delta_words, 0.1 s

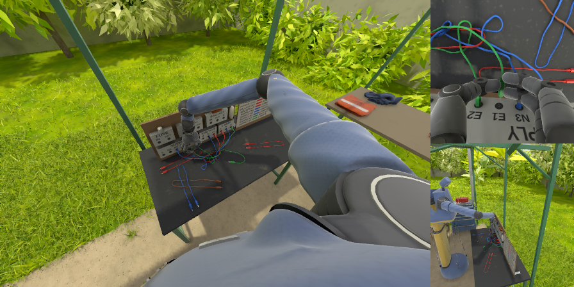R -166 815 645, -3 100 3, -85 -1 -52, 2, tips 0 -14 159, 15 9 161, -15 12 161. Base. Head -23 49. Camera 913, 0 76 65, 100 0 0

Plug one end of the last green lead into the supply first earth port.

R left 5 down 8 away 8 tipaway 0 close 2t500513492i500488493m500488493 B500500500
